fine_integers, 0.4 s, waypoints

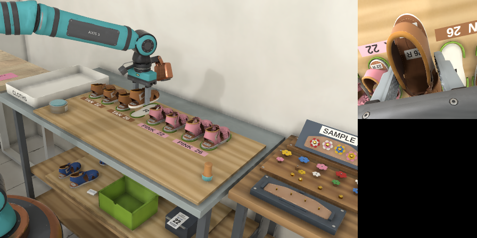R 634 -161 123, -1 -1 -100, -12 99 -1, 49. Base. Camera -169 -1122 675, 65 61 -45, 71 -71 7
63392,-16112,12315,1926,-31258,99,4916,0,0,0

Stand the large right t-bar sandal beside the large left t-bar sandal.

70883,-8468,8434,2120,-31328,-21,4508,5,0,0
